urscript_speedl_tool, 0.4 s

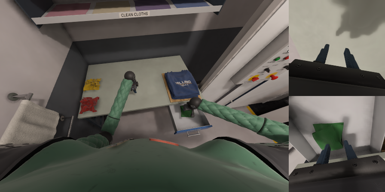R 406 862 375, 7 99 15, -99 9 -10, 40. L -90 781 554, 14 99 8, -2 -8 100, 45. Base. Head 0 58. Camera 1663, 0 85 52, 100 0 0

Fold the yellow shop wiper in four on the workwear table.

speedl(in_tool([-0.004, 0.031, -0.043, -0.02, 0.00, -0.08]), a=5) # right
rq_move(161) # right
speedl(in_tool([0.000, -0.022, -0.004, -0.02, 0.00, 0.00]), a=5) # left
rq_move(150) # left
set_base([0.000, 0.000, 0.000])
set_head([0.00, 0.00])
